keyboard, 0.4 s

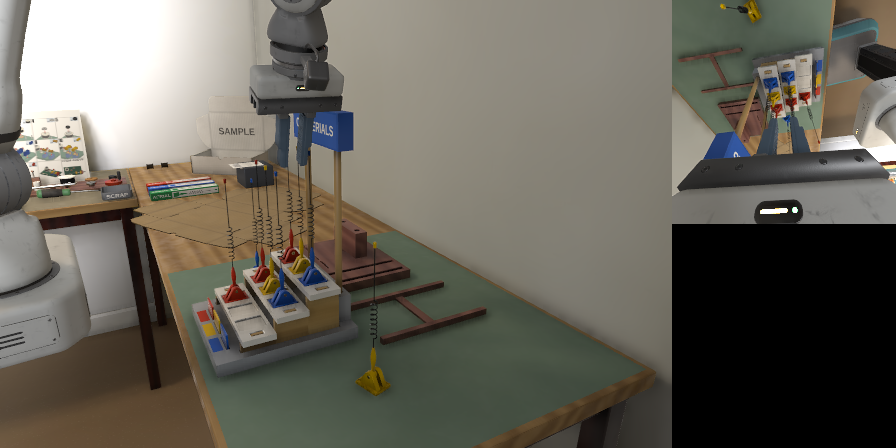R -62 123 648, -12 95 29, -93 0 -38, 17. Base. Camera 431, 0 33 95, 100 1 0

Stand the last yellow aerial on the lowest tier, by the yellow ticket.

> d60 f31 s53 k10 e12 l3
